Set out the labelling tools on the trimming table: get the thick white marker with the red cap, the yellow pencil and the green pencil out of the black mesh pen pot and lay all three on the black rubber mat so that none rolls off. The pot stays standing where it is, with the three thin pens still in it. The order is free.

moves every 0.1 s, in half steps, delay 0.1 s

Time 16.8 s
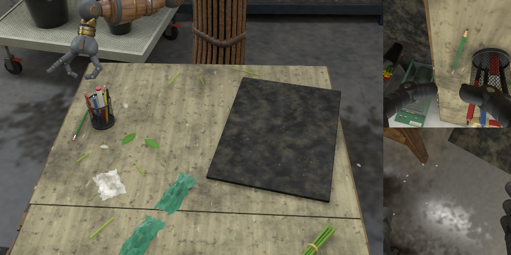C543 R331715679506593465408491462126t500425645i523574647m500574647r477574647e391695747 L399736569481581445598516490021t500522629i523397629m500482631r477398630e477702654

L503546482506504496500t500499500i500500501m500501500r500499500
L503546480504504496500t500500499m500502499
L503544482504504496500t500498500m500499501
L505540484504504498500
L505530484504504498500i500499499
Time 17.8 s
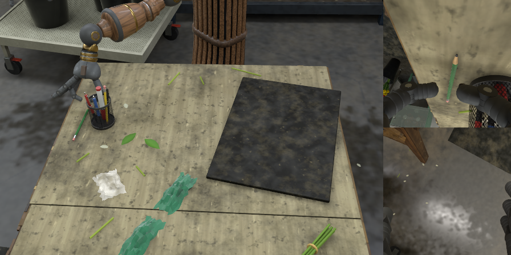C543 R332715680506593465408491462126t500425645i523574647m500574647r477574647e391695747 L400755562483586452598512486018t500519629i523399631m500483631r477398630e476696645

L502500496
hold
hold
L500506496
L500514492
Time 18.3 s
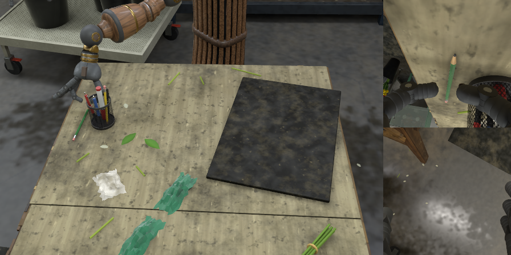C543 R331715679506593465408491462126t500425645i523574647m500574647r477574647e391695747 L400756561483586452598512486018t500519629i523399631m500483631r477398630e476695644

L499520490500500498500
R500500500 L499524490
L500522492
L502518496
L500512498
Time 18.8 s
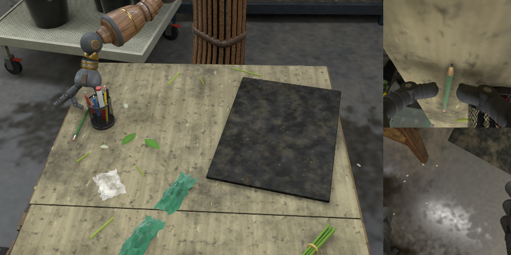C543 R331715679506593465408491462126t500425645i523574647m500574647r477574647e391695747 L401762559484586452598511486018t500519629i523399631m500483631r477398630e474690641

L500508500
L500504500
L500502500
hold
hold
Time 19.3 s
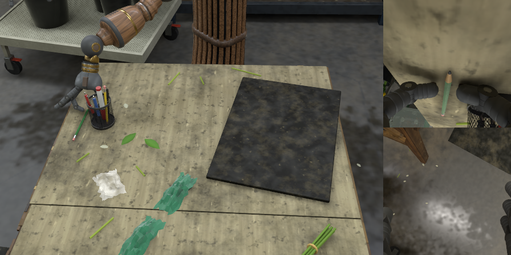C543 R332715679506593465408491462126t500425645i523574647m500574647r477574647e391695747 L401764558484586452598511486018t500519629i523399631m500483631r477398630e473688640

R500498502 L498498502
hold
hold
hold
hold
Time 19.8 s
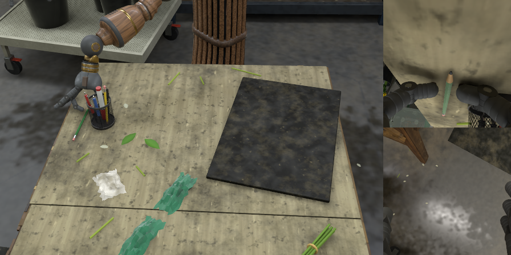C543 R331715679506593465408491462126t500425645i523574647m500574647r477574647e391695747 L400764558484586452598511486018t500519629i523399631m500483631r477398630e472688640

hold
L504498500
L504500498
hold
L502498500
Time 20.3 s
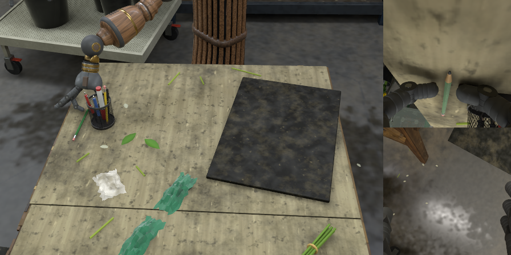C543 R332715679506593465408491462126t500425645i523574647m500574647r477574647e391695747 L401764558483586452598511486018t500519629i523399631m500483631r477398630e473688640

hold
Lt500495500i500498498m500505500
R502498502 L502498502
Lm500505500
Lt500496500m500505500
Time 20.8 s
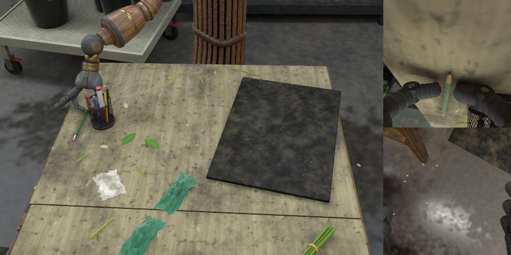C543 R332715680506593465408491462126t500425645i523574647m500574647r477574647e391695747 L401763559483586452598511486011t500515629i523400631m500487631r477398630e473689640

Lm500505500
Lt500497500m500505500
Lt500496500m500505500
Lt500496500m500505500
L502500500t500496500m500501500
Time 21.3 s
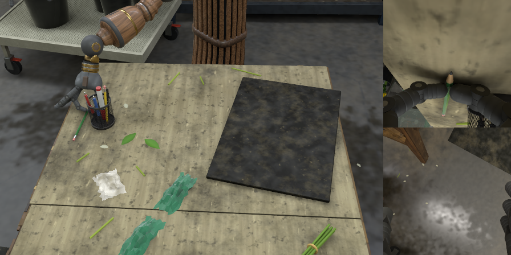C543 R332715679506593465408491462126t500425645i523574647m500574647r477574647e391695747 L401764558483586452598511486001t500511629i523400632m500493631r477398630e473689640

L500500500t500499498i500498498m500503497r500500499
Lt500498497i500501501m500506495r500503502
Li500504503r500505504
Lt500497498i500505504m500507497r500505504
Li500505504r500503502
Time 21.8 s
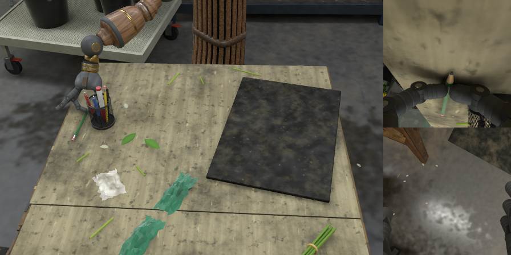C543 R331715679506593465408491462126t500425645i523574647m500574647r477574647e391695747 L400764558484586452598511486001t500512629i523403634m500493630r477405636e473689640

Li500506504r500502501
L502500500
L498500500
Li500504503r500497498
Li500505503
